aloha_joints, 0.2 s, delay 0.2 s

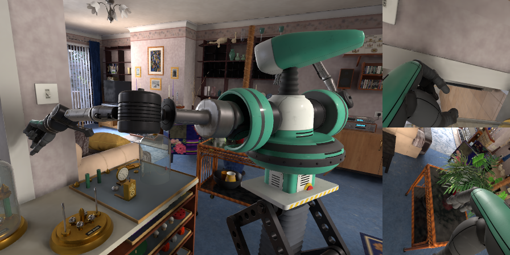R joints 102 78 -40 99 -94 112 -163, 380 -426 1332, 0 -1 -100, 100 -1 0, 96, tips 15 -12 123, 21 106 124, 4 106 125, -13 107 122, -28 104 102. L joints 48 102 -56 77 68 -23 -1, 442 778 1073, 16 59 -79, -96 -10 -26, 16, tips 15 -26 124, 15 -69 125, 6 -43 74, -10 -41 66, -21 -39 60. Torso joints 296. Base. Camera -447 641 1332, 85 -48 -22, -48 -87 4
[0.834, 1.772, -0.970, 1.342, 1.179, -0.407, -0.017, 0.16, 0.015, -0.026, 0.124, 0.015, -0.069, 0.125, 0.006, -0.043, 0.074, -0.010, -0.041, 0.066, -0.021, -0.039, 0.060, 1.774, 1.353, -0.692, 1.720, -1.643, 1.960, -2.837, 1.00, 0.015, -0.012, 0.123, 0.021, 0.106, 0.124, 0.004, 0.106, 0.125, -0.013, 0.107, 0.122, -0.028, 0.104, 0.102, 0.296, 0.000, 0.000, 0.000]

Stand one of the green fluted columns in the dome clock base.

[0.961, 1.421, -0.779, 1.066, 1.332, -0.780, -0.304, 0.16, 0.015, -0.026, 0.124, 0.015, -0.069, 0.125, 0.006, -0.043, 0.074, -0.010, -0.041, 0.066, -0.021, -0.039, 0.060, 1.774, 1.353, -0.691, 1.720, -1.643, 1.960, -2.837, 1.00, 0.015, -0.012, 0.123, 0.021, 0.106, 0.124, 0.004, 0.106, 0.125, -0.013, 0.107, 0.122, -0.028, 0.104, 0.102, 0.296, 0.000, 0.000, 0.000]
